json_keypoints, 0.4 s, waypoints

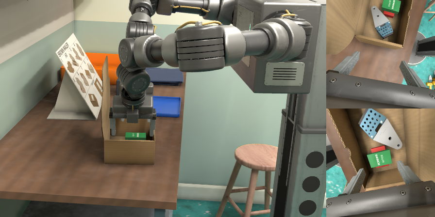R 474 -22 95, 0 1 -100, 100 -5 0, 79. L 489 207 135, -2 -43 -90, -100 4 0, 100. Base. Camera 521 1539 653, -8 -94 -32, -100 8 4
{"right": {"points": [473.7, -23.0, 214.5, 425.0, -19.5, 94.3, 523.5, -24.1, 94.7]}, "left": {"points": [491.3, 257.6, 243.6, 429.3, 208.7, 135.1, 549.2, 204.3, 135.0]}, "base": [0.0, 0.0, 0.000]}

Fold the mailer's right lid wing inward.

{"right": {"points": [476.5, -130.1, 246.7, 430.9, -96.0, 130.7, 525.9, -106.5, 129.7]}, "left": {"points": [491.4, 256.7, 244.5, 429.5, 207.9, 136.0, 549.4, 203.5, 135.9]}, "base": [0.0, 0.0, -0.001]}
